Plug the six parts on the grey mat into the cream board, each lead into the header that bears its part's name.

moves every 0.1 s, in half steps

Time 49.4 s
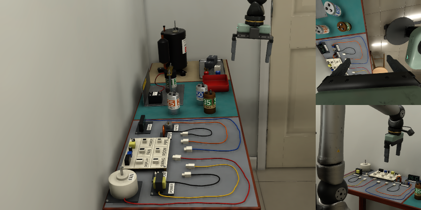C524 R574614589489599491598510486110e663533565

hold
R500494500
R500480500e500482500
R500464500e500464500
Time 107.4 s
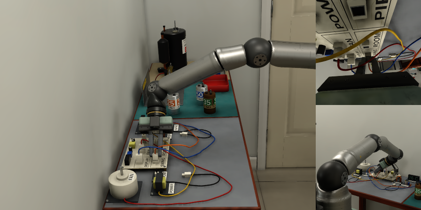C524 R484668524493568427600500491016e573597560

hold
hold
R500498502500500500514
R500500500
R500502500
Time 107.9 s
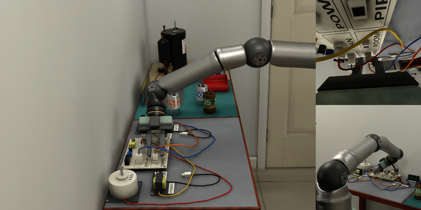C524 R484668524493568427600500490030e573597560

hold
hold
hold
R508474508
R517450515504496502500
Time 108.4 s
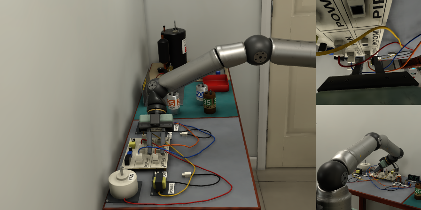C524 R485664525493568427600500491030e573595560

R532446505517482515500
R543458488533466525500
R543470480543456534500
R535484479546452538500e543430426
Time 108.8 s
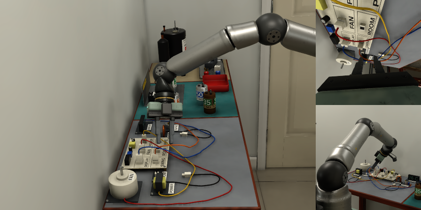C524 R493656523494583445596520519030e580577551

R531496477546452538500e547440422
R533498471546452538500
R533500471548452538500
R533502469548452538500
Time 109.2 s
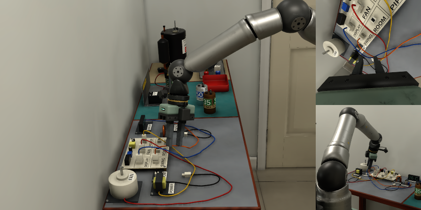C524 R500656517482595473573531561030e591564535

R531506469546452538500
R531508469546452540500
R529512469546452540500
R527514469546454538500
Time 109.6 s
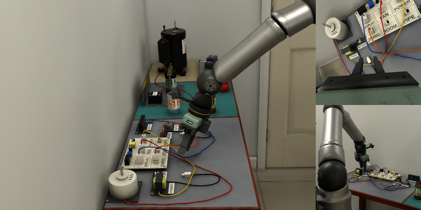C524 R507658510459591495536521591030e605555521

R525518473543458534500
R523520477537464530500
R515524483527474523500
R509526488515484515500
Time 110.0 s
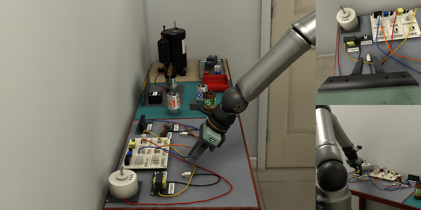C524 R511662506442581504510502600030e615556509

R504516496508492506500
R502506500
hold
R500500500
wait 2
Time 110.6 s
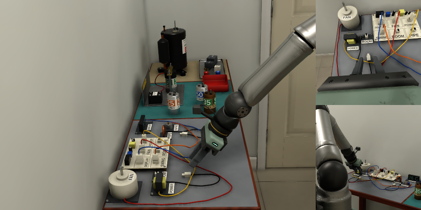C524 R512664505440580505507500600030e615558507

hold
hold
R488510501500500504497
R476522501500498506496
R474532501502498510500
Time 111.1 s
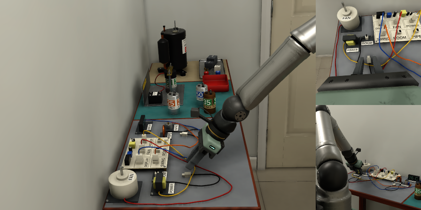C524 R508667506438578504507500600026e613560507

R480534501501498514500
R490532498499498512500
R498528502500498508500
R504520500
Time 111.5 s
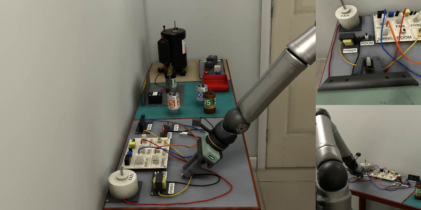C524 R506674506432573504506500600026e610566505

R508512498
hold
R504502500
R502502500500500500474
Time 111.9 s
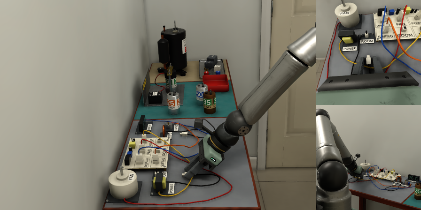C524 R508675506432573504505500600026e610566504

hold
hold
hold
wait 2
R498470504
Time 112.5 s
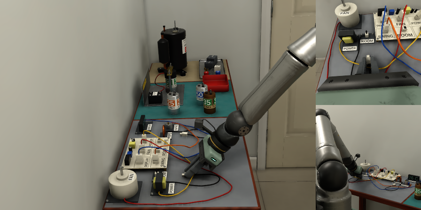C524 R508674506432573504505500600013e610566504

R496438508498502498500
R491418520487514487500
R483416531473526477500
R478428541461536466500
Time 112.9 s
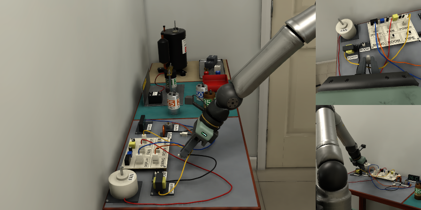C524 R505657511441581502520512597013e612556513

R476446541454544460500
R474460539450546458500
R474470541448546458500
R474480545450546458500
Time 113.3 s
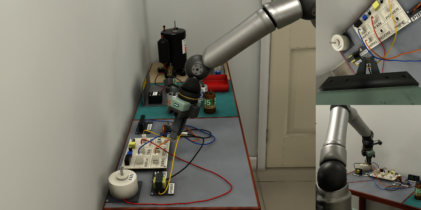C524 R499648520467593485559533574013e602554529

R472486547450546456500
R472492547450548456500
R472500549450548458500
R474508547450548458500
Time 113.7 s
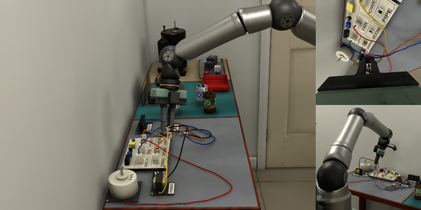C524 R493647530488590458589529535013e588564545

R472514547448548458500
R472526545450546460500
R472538543454544462500
R477552531465532472500
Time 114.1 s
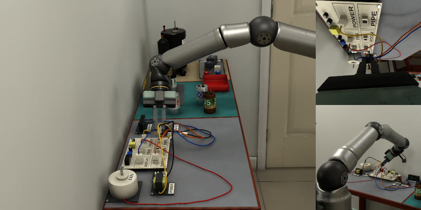C524 R487653539493573432600506496013e577581563

R481560519481518483500
R488554505492508494500
R494542498
R498526496
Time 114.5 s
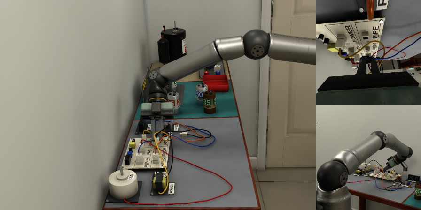C524 R485663540493569428600501491013e574593568

R500516498500500500500
R500508498
hold
R500500500
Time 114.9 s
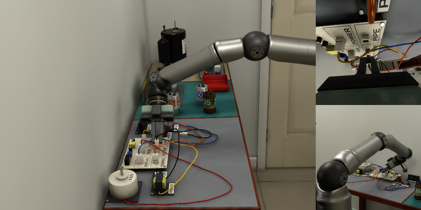C524 R485664540493568427600500491013e573594568

Re498502492
hold
hold
hold
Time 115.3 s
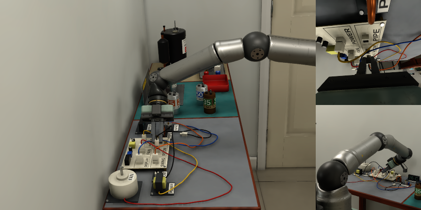C524 R485664540493569428600500491013e573594567

hold
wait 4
R500504502
R502506502498500498500
R502510502
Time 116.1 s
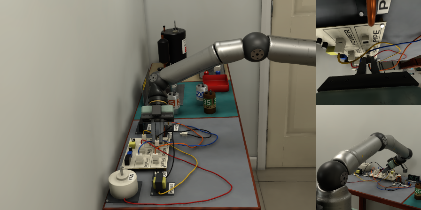C524 R485665540493568427600500491013e573595567

R500514500
R500516498
R500518496
R500522494
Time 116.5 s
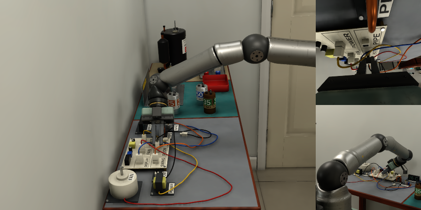C524 R485667541493568427600500491013e573597568

R500526492
R500526492
R500522492
hold
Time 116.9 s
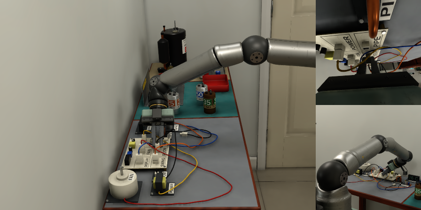C524 R485668540493567426600500491013e573598568

hold
R500528490504500498500
R500532490
R500532490504500498500
R500530492
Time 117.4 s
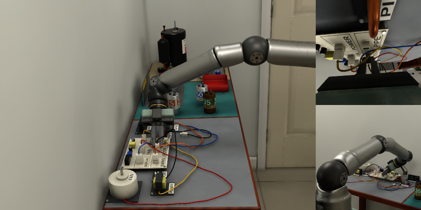C524 R485668540493568427600500491013e573598568

R500522494
R500512496502500500500
R500506498
R500500500500500500500
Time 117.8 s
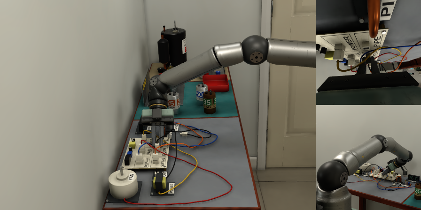C524 R485668540493568427600500491013e573598568

R500498500
hold
hold
R500498500500500500514
R500500500
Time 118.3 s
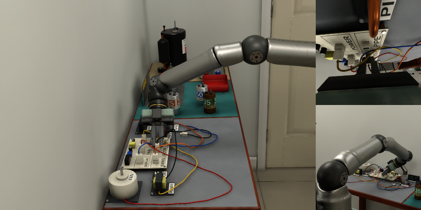C524 R485668540493568427600500491021e573597568

hold
hold
hold
hold
R507478516
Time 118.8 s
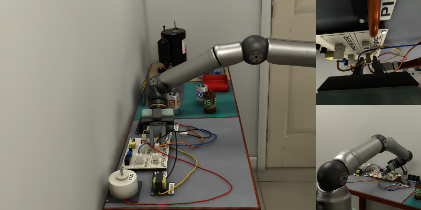C524 R485668541493568427600500491027e573597568

R515454535502498500500
R528446553514486511500
R541456562527472523500
R544468556539462532500
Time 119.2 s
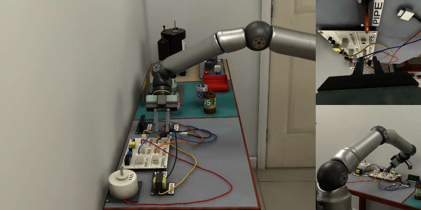C524 R491658551494574433600509502027e577583569

R536482546546456536503
R532492537550452538500
R534496536550450538500
R534500536550450538500e546430448
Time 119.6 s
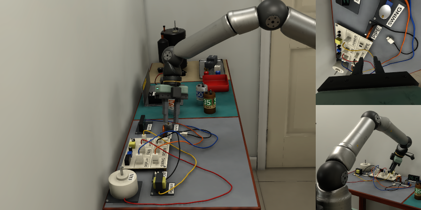C524 R499656560489591461586529542030e585565560

R535502534548452538500
R535504530548452538500
R533508525550452538503
R531512521550452538500
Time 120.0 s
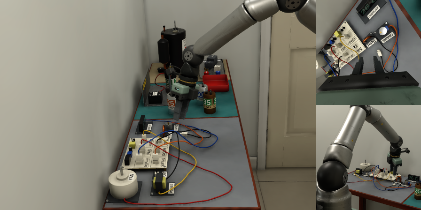C524 R506657567470595488554527579030e596551552

R529514519548452538500
R525518517544456536500
R521522515539462532500
R517524513529472523500
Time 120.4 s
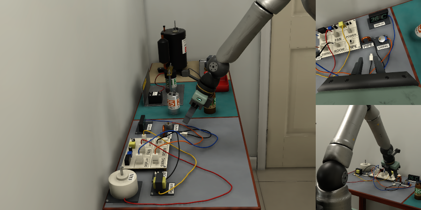C524 R512661570446584504519507598033e603543561

R510522508519482515500
R504514500
hold
hold
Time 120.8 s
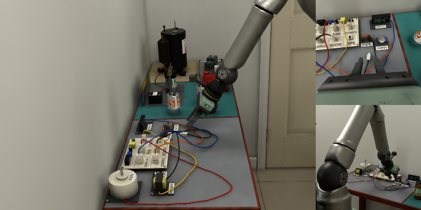C524 R514664571440580507511500599033e603544568

R498500502500500500500
hold
hold
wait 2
R494514500500508504497
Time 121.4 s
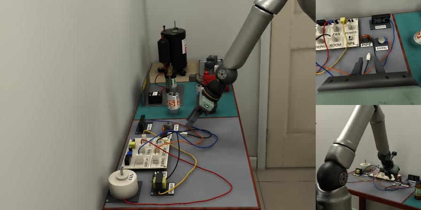C524 R514664571440580507511500599033e603544568

R488526499502514508494
R486530499504520510500
R488526501503526512500
R492524502501524512500
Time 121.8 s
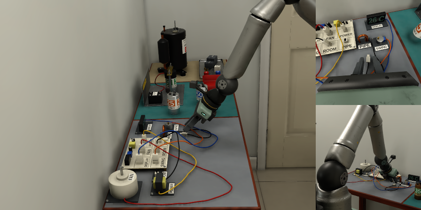C524 R511670571437575517526500597027e597549563

R494522502502518510500
R494518502502512506500
R494518500
hold
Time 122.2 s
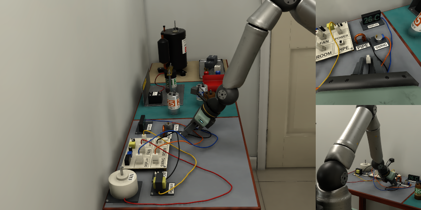C524 R509674572435572524535500594027e593554561

R500504500
hold
R500500500500500500473
hold
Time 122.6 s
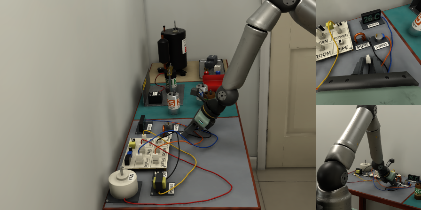C524 R509675572435572524535500594024e593554561

hold
hold
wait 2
R498472498498502498500
R494448498496504498500
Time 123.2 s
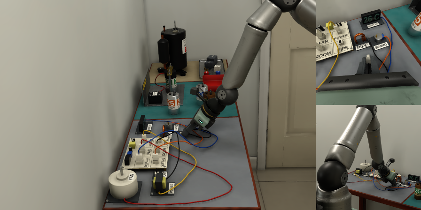C524 R509672572435573524535500594013e595552560

R494454498492506496500
R494478498490508492500
R494488496488508491500
R496494496488508491500
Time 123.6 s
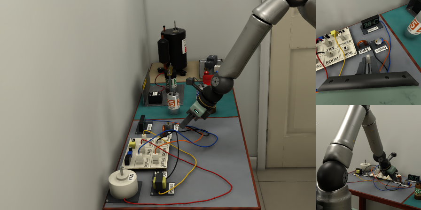C524 R508665571440577522540505591013e599549552

R496492500488510491500
R490484494488508493500
R488476491488508495500
R492482498488510493500
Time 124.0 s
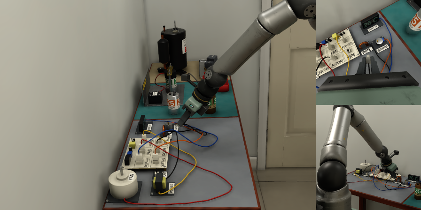C524 R506662570446582518546512588013e600555531

R492484498484512489500
R482480493467524481500
R476478489451536470500
R474480489444540464500
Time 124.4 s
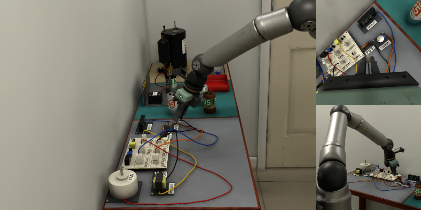C524 R503658568461592505563523574013e596562526

R475482487442540463500
R473488487441540465500
R471494487441542465500e442556588
R469500487441542465500
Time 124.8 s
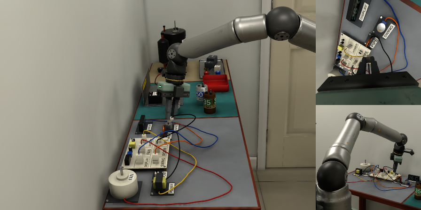C524 R497655565484595474588526539013e584572542

R469504485441540465500
R471506485441540467500
R473512485443540470500
R473522481453532474500
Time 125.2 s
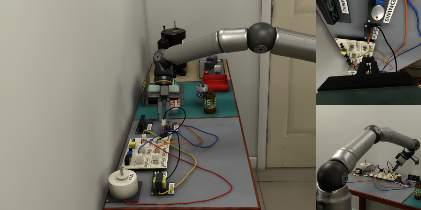C524 R491657562494580440600509502013e575587563

R475528477465524482500
R483528477480514491500
R491524482
R495520488
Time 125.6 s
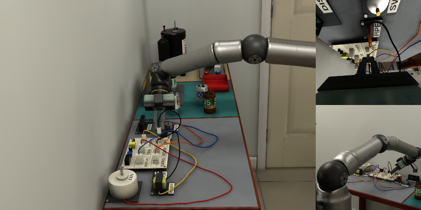C524 R487663557493569428600500490013e573597569

R498514496
R500506500
hold
hold
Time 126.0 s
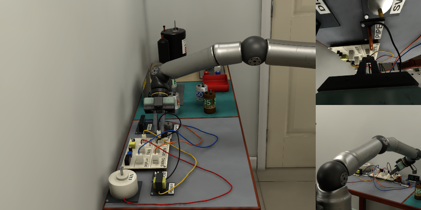C524 R487664557493569428600500490013e573598569

hold
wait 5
R500504500
R500508502500498500500
R500512502
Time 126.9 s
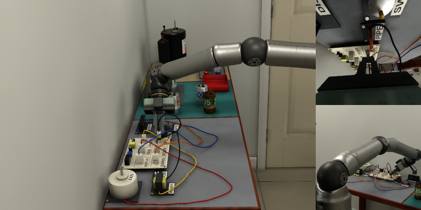C524 R487666557494569428600500491013e573599569

R500514500
R500516498
R500522496
R500526494
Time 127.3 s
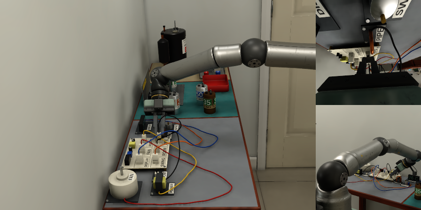C524 R487667557493569428600501491013e572601570

R498532492
R498534492
R500536492
hold
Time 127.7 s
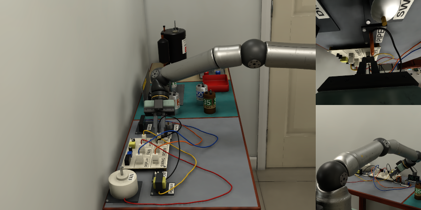C524 R487667557493568427600501491013e572602571

hold
hold
hold
R498532490506500498500
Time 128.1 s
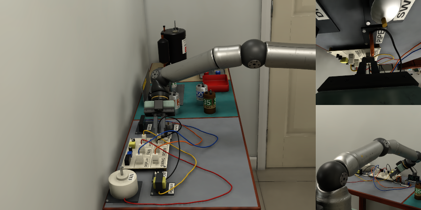C524 R487668557493568427600501491013e572602570

R498532492508500496500
hold
R500528492
R500520494502502500500
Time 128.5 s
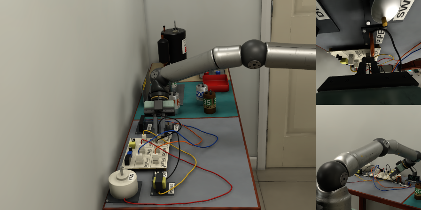C524 R487668557493569428600501491013e572602570

R500510498
R500502500502500498500
R500496500500500498500
R500496500500500500500
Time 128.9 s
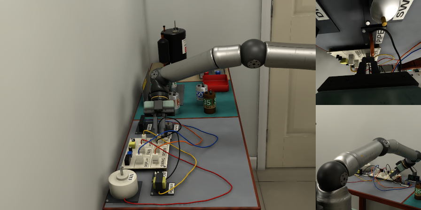C524 R487668557494570429600500491013e572601570

hold
hold
R500514496500500500500
R498530492502500500500e499520488
